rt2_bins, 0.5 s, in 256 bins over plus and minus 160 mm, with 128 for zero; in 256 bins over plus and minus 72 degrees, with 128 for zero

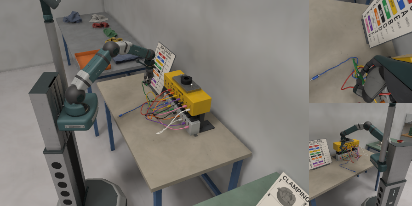R 447 414 1045, -32 -54 -77, 38 67 -63, 2, tips 18 34 106, 19 57 108, 7 45 63. Base. Camera 516 -1315 2060, 0 83 -56, 100 0 -1

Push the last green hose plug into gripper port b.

0 191 125 147 127 99 214 255 128 127 129 128 129 129 128 128 128 128 128 128
